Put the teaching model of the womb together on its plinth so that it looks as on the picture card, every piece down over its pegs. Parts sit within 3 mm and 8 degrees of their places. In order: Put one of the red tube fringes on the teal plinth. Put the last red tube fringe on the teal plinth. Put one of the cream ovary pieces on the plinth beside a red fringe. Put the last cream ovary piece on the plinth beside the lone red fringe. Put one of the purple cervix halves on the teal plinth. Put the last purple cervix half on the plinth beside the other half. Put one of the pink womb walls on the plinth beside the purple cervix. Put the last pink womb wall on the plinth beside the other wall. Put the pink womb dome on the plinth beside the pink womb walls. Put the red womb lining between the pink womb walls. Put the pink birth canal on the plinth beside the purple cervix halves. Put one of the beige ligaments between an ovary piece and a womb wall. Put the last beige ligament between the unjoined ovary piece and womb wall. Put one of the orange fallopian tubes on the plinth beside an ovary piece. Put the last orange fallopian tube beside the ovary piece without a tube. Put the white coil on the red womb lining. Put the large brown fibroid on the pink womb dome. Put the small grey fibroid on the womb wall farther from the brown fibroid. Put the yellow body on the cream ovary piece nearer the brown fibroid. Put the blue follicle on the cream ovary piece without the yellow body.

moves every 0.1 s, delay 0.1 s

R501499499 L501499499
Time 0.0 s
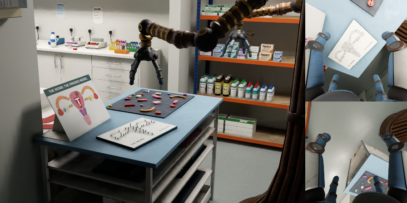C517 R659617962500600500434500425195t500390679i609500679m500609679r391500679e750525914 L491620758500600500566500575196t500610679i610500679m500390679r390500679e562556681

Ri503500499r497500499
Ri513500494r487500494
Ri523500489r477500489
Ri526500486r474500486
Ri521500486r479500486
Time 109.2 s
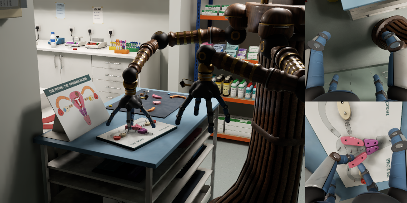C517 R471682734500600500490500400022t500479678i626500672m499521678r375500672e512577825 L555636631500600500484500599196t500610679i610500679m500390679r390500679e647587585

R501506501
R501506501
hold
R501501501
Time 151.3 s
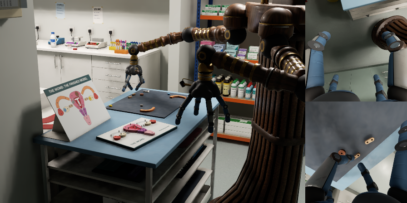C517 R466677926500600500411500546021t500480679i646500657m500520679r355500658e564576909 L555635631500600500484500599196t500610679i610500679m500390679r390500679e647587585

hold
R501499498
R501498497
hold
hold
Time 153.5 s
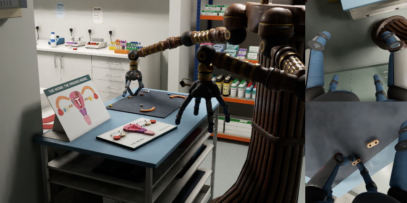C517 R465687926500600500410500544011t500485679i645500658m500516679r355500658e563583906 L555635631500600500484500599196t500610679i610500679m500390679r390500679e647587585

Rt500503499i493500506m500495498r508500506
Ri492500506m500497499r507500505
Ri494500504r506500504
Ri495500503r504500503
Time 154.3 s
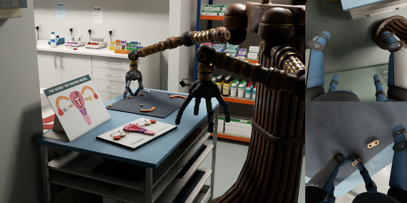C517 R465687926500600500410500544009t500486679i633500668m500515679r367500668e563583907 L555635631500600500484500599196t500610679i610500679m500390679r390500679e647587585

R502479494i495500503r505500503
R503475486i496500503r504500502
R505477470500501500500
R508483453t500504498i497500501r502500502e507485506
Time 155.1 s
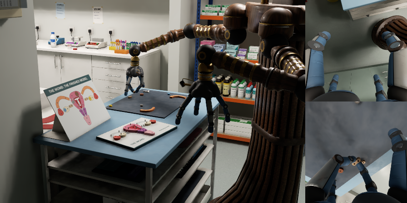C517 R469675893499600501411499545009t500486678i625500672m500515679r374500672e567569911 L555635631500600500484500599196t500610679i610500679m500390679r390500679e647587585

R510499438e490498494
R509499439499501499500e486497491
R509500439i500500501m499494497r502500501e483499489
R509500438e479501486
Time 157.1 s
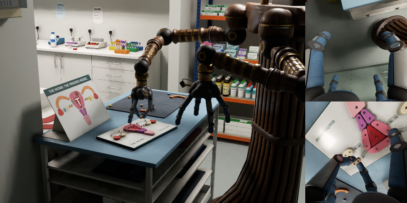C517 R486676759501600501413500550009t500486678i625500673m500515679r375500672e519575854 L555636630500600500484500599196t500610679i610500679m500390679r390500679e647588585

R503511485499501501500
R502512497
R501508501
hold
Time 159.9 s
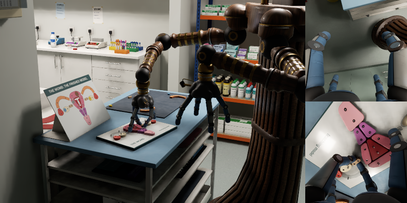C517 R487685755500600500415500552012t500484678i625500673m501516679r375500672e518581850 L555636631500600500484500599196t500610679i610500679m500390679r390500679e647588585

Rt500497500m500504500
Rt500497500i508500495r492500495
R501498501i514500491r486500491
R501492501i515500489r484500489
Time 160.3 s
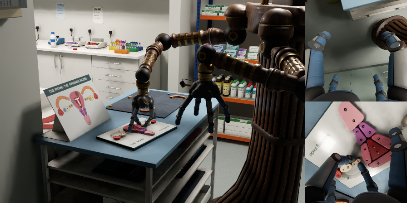C517 R487685755500600500415500552019t500481678i633500668m501520679r367500668e518581850 L555636631500600500484500599196t500610679i610500679m500390679r390500679e647588585

R500484501i511500491r489500491
R500478503i507500494m499500500r493500494e499487502
R500477509i505500496r496500496e500483506
R496479527500502500500t500499500
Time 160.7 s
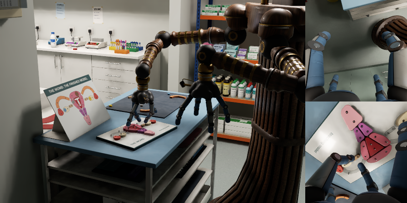C517 R487677757500600500415500552020t500481678i645500659m500520679r358500661e518576852 L555636631500600500484500599196t500610679i610500679m500390679r390500679e647588585

R492484545500503500500i501500499r495500496
R490490558500503499500e518493541
R489495563500504499500e521493542
R489498564500504500500e522494539
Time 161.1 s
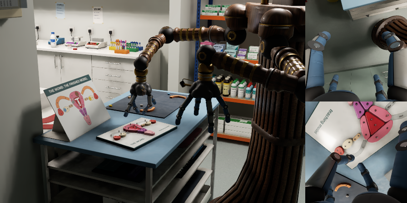C517 R483672780500600500417500556021t500480678i645500658m500520679r354500658e527571870 L555635631500600500484500599196t500610679i610500679m500390679r390500679e647588585

R490500563500504500500e524495538
R489499563500504500500e524497534
R489499563501504500500e524498531
R489500563501504500500e523497527
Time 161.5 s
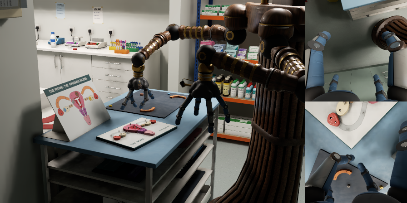C517 R478672807500600500421500561021t500480678i646500658m500520679r354500657e538569887 L556635631500600500484500599196t500610679i610500679m500390679r390500679e647588585

R489500564500504500500e523498526
R489500564500504500500e523498523
R489500563501503500500e521501520
R489498563501503500500e519500517
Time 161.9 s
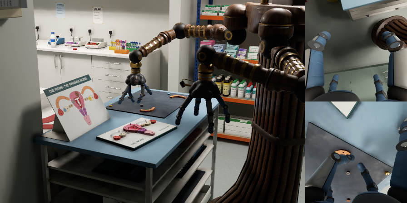C517 R472672836500600500424500565021t500480678i646500658m500520679r354500657e550568898 L555635631500600500484500599196t500610679i610500679m500390679r390500679e647587585

R490501563500504500500e519502516
R488498562500504500500e517500513
R489499562501504500500e514502510
R489499563501504500500e510503507
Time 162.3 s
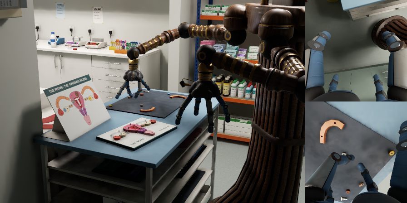C517 R467672864500600499428501569021t500480678i646500658m500520679r354500657e558569905 L555635631500600500484500599196t500610679i610500679m500390679r390500679e647588585

R490500563501504500500e507506505
R489500562501504501500e505505503
R489501561501504501500e500506500
R490503559501504501500e497510498
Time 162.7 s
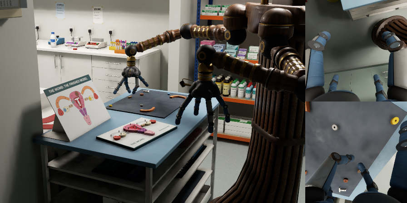C517 R462672892500600499432501574021t500480678i646500658m500520679r354500657e561571907 L555635631500600500484500599196t500610679i610500679m500390679r390500679e647587585

R491507552501503501500e493512495
R494509536501502501500
R497510519
R499507506
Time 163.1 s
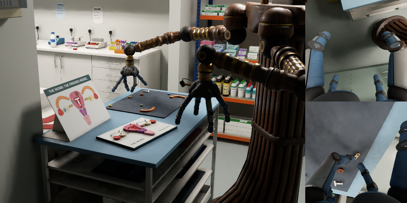C517 R459677909500600499435501576021t500480678i646500658m500520679r354500657e560576906 L555635631500600500484500599196t500610679i610500679m500390679r390500679e647588585

hold
R501498499
hold
R501499499500501500500
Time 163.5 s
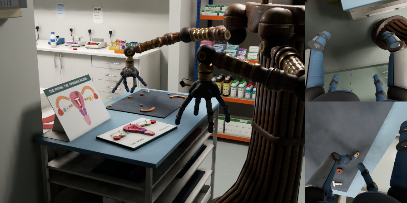C517 R459677909500600500435500576021t500480678i646500658m500520679r354500657e560576906 L555635631500600500484500599196t500610679i610500679m500390679r390500679e647587585

hold
R501502499500500500500
R501507499
R501514499500499500500
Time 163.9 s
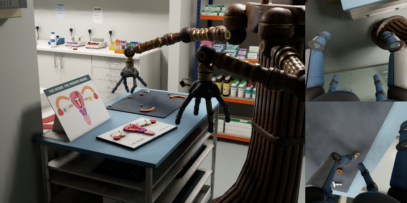C517 R459679909500600500435500576021t500480678i646500658m500520679r354500657e559577905 L555635631500600500484500599196t500610679i610500679m500390679r390500679e647587585

R501519499
R501518499
R501512500
R502506500
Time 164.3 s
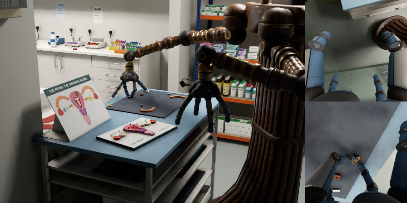C517 R459687909500600500434500576021t500480678i646500658m500520679r354500657e558583903 L555635631500600500484500599196t500610679i610500679m500390679r390500679e647587585

hold
hold
R501499499
Rt500504500m500495500
hold
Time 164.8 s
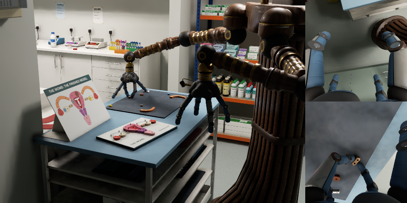C517 R459687909500600500435500576020t500480678i646500658m500520679r354500657e558583903 L555635631500600500484500599196t500610679i610500679m500390679r390500679e647587585

Rt500504500m500495500
Rt500501500m500497499r501500501
Rt500503499i496500504m500495498r504500504
Ri492500506r506500505
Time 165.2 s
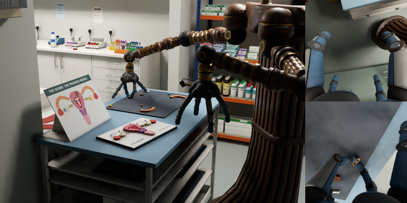C517 R459687909500600500435500576012t500484679i646500658m500516679r354500658e558583903 L555635631500600500484500599196t500610679i610500679m500390679r390500679e647587585

Ri493500506
Ri495500504r503500502
Ri495500504r499500499
Ri496500503r498500498
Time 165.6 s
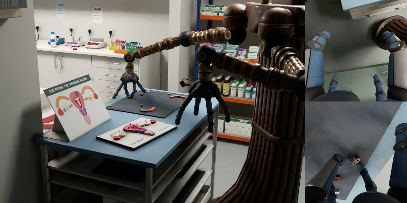C517 R459687909500600500435500576010t500485678i638500664m500515679r365500666e558583903 L555635631500600500484500599196t500610679i610500679m500390679r390500679e647587585

hold
hold
hold
R501499499
R501499498
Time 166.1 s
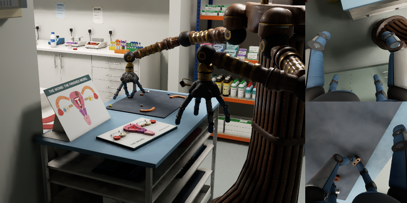C517 R459687909500600500435500576010t500485678i635500667m500515679r367500668e558583903 L555635631500600500484500599196t500610679i610500679m500390679r390500679e647587585

hold
hold
hold
R501492500t500504498i498500501m501495497r495500496e499493500
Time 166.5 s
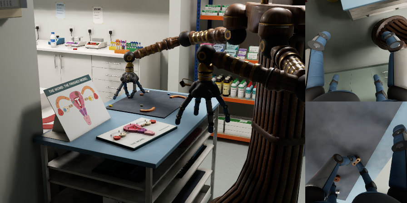C517 R459687908500600500435500576010t500485678i635500667m499515679r367500668e558583903 L555635631500600500484500599196t500610679i610500679m500390679r390500679e647587585

R501484499i497500502r496500497
R502477494i496500503r497500498
R503475485500499500500i495500503
R504479467500498500500r499500499e499485501
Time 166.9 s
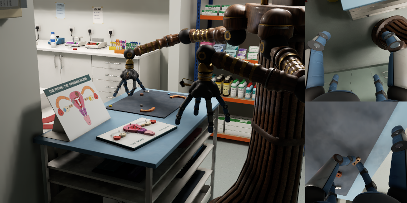C517 R460679905500600500434500575009t500485678i630500670m500514678r365500667e560577906 L555635631500600500484500599196t500610679i610500679m500390679r390500679e647588585

R503484451500497500500e496485498
R504491443500497500500i497500501e491492495
R505496440500497499500r502500501e489495492
R505498439499497499500r503500502e487497490
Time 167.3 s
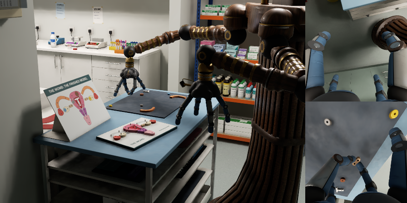C517 R461675881500600501431499572009t500485678i626500672m500514678r367500668e558572905 L555635631500600500484500599196t500610679i610500679m500390679r390500679e647588585

R505499440499497500500r504500502e486498489
R506500440499496500500r504500502e482501486
R505499439499496500500r504500502e479501483
R505499439499497500500r504500502e478502481
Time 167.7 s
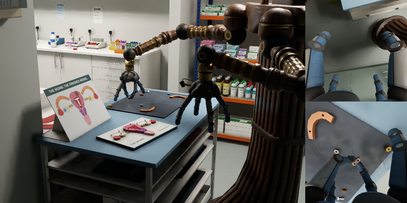C517 R462675854500600500427500568009t500485678i625500672m500514678r372500670e551570899 L555635631500600500484500599196t500610679i610500679m500390679r390500679e647588585

R505499440500497500500e479503480
R505498440500497500500e477503477
R505499440499497500500e476503475
R504500440499498500500e474505471
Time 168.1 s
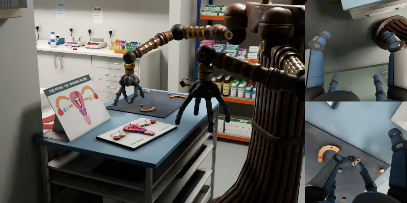C517 R464675827500600500424499565009t500485678i625500672m500514678r374500672e541571890 L555636631500600500484500599196t500610679i610500679m500390679r390500679e647588585

R504499440499498500500e474504469
R503499440499498500500e474504466
R503499440e475506464
R503499440499499500500e476506462
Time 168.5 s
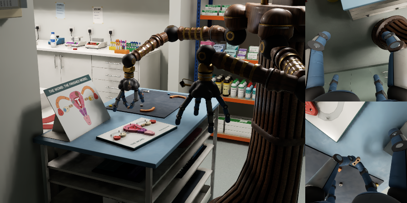C517 R465675800500600500423500564009t500485678i625500672m500514678r374500672e530572876 L555635631500600500484500599196t500610679i610500679m500390679r390500679e647588585

R504500440e475506457
R503499440500499500500
R502498441
R502499441e481505452
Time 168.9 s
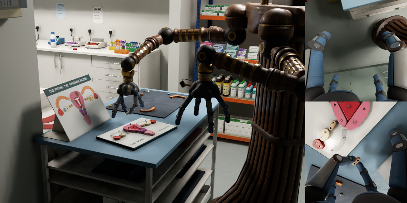C517 R466675773501600500422500563009t500485678i625500672m500514678r374500672e520575857 L555636631500600500484500599196t500610679i610500679m500390679r390500679e647588585

R503500441e483504450
R503499441e486505450
R502500441e489507449
R502501442e492509448
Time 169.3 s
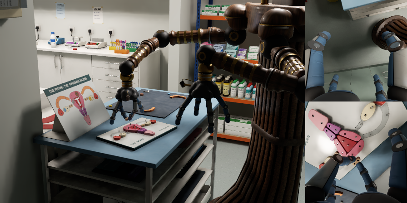C517 R466675747501600500422500563009t500485678i625500672m500514678r374500672e514576835 L556636631500600500484500599196t500610679i610500679m500390679r390500679e647588585

R502503446e495509449
R502507460e497508458
R502510474
R501511489
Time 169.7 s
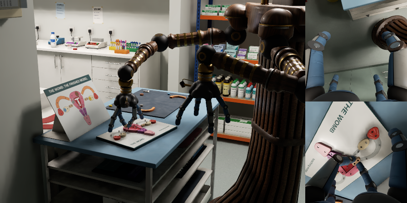C517 R466678727501600501422500563009t500485678i625500672m500514678r374500672e512579817 L555636630500600500484500599196t500610679i610500679m500390679r390500679e647588585

R501511498
R501507502
hold
hold
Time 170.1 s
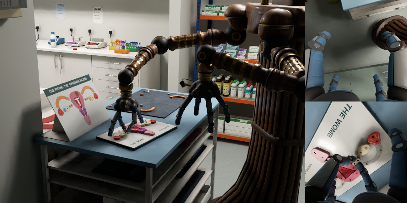C517 R467682727500600500422500563009t500485678i625500672m500514678r374500672e512582816 L555635631500600500484500599196t500610679i610500679m500390679r390500679e647588585

hold
hold
R500499502
R500499503
hold
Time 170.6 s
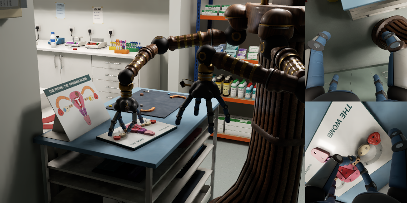C517 R466681727500600500422500563009t500485678i625500672m500514678r374500672e512582817 L556636631500600500484500599196t500610679i610500679m500390679r390500679e647588585

hold
Rt500504498m500496499
hold
hold
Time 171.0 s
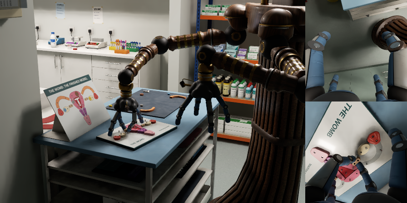C517 R466681727500600500422500563010t500486678i625500672m500515679r374500672e512582817 L555636631500600500484500599196t500610679i610500679m500390679r390500679e647588585

R502500501500501500500t500504498m500494497
R502501501
R501503501
R501505501
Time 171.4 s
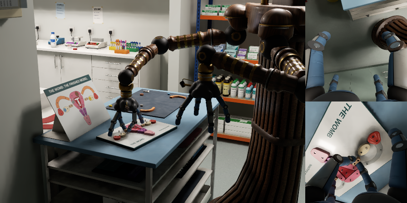C517 R467682727500600500423500563009t500486678i625500672m499515679r374500672e512582817 L555636631500600500484500599196t500610679i610500679m500390679r390500679e647588585

R501505501
R501503501
hold
hold
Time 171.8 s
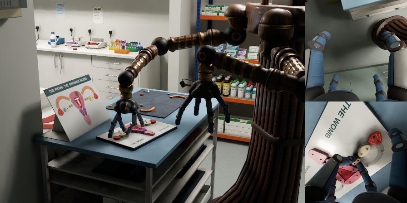C517 R467684727500600500423500563009t500486678i625500672m499515679r374500672e513584816 L555636631500600500484500599196t500610679i610500679m500390679r390500679e647588585

R501499502
hold
hold
R501493501
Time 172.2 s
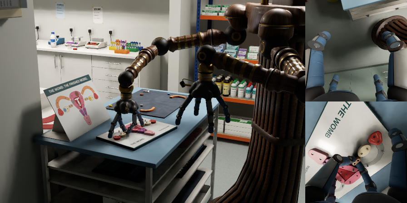C517 R467684727500600500423500563009t500486678i625500672m499515679r374500672e513584816 L556636631500600500484500599196t500610679i610500679m500390679r390500679e647588585

R502485501
R505480499e499489500
R509481496e499489498
R517490492e499494494
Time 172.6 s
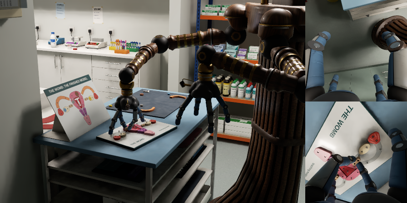C517 R469677726500600500423500563009t500486678i625500672m499515679r374500672e512579818 L555635631500600500484500599196t500610679i610500679m500390679r390500679e647588585

R523500489
R518507492
R507511498
R502513501
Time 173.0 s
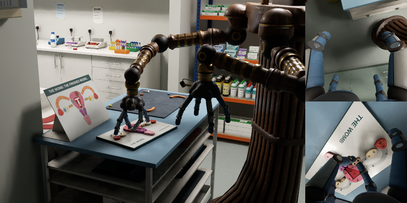C517 R475680722500600500423500563009t500486678i625500672m499515679r374500672e512580816 L556636630500600500484500599196t500610679i610500679m500390679r390500679e647588585

R501512501
R501510501
R501509501m501493496
R501505501
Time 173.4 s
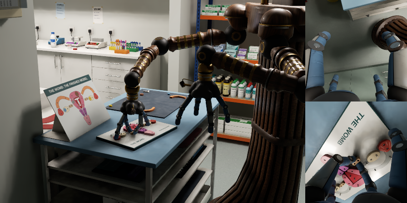C517 R475685722501600500423500563009t500486678i625500672m499514679r374500672e513584815 L555635631500600500484500599196t500610679i610500679m500390679r390500679e647588585

hold
hold
Rt500503499m501496498
Rt500501499m500498499
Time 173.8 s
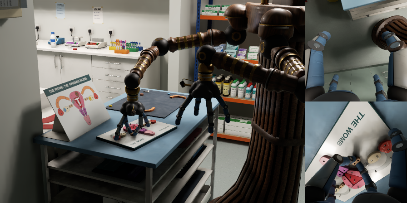C517 R475685722500600500423500563009t500485678i625500672m500514679r374500672e513584815 L556636631500600500484500599196t500610679i610500679m500390679r390500679e647588585

Rt500499500m500501500
Rm500501500
Rt500498500m500502500
Rt500498500m500502500
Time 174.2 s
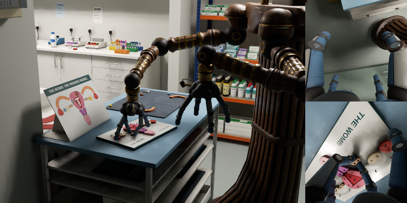C517 R475685722500600500423500563013t500484679i625500672m500516679r374500672e513584815 L555636631500600500484500599196t500610679i610500679m500390679r390500679e647588585

Rt500495500i504500498m500505500r496500498
Rt500496500i511500493r488500493
Ri515500490r486500491
Ri514500490m500502500r487500490
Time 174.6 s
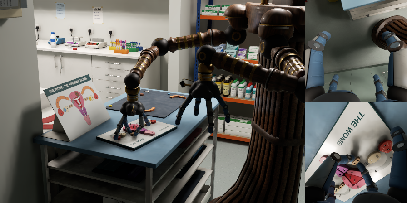C517 R475685722500600500423500563022t500479679i635500666m500520679r364500666e513584815 L555636631500600500484500599196t500610679i610500679m500390679r390500679e647588585

Rr492500493
Ri506500496r494500495
hold
hold
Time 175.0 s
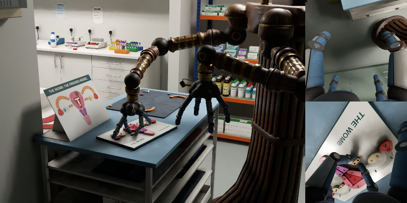C517 R475685722500600500423500563023t500479679i646500658m500521679r354500658e513584815 L555636631500600500484500599196t500610679i610500679m500390679r390500679e647588585

R501499501500503501500
R501499501500505501500t500502500i501500499m500497500
R501499501500504500500t500504500m500495500
Rt500504500i502500498
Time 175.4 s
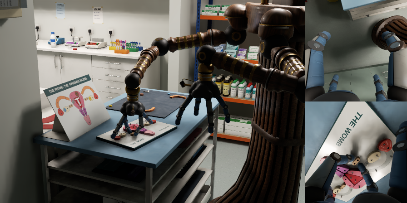C517 R475685722500600500426500567019t500481679i644500659m500519679r354500658e513584815 L556636631500600500484500599196t500610679i610500679m500390679r390500679e647588585

Rt500504500m500495500
Rt500501500i502500498m500497499
Rt500502499i499500500m500495498r503500502
Rt500501500i502500498m500498499r500499500
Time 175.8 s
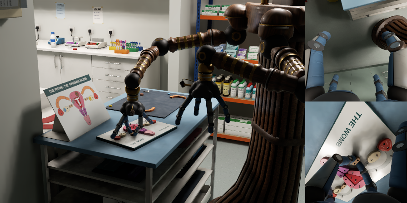C517 R475685722500600500426500567011t500484679i642500661m500515678r355500659e513584815 L555636631500600500484500599196t500610679i610500679m500390679r390500679e647588585

Rt500503499i501500499m500496498r501500501
Ri501500499r505500504
Ri499500500r505500504
Ri499500500r504500503
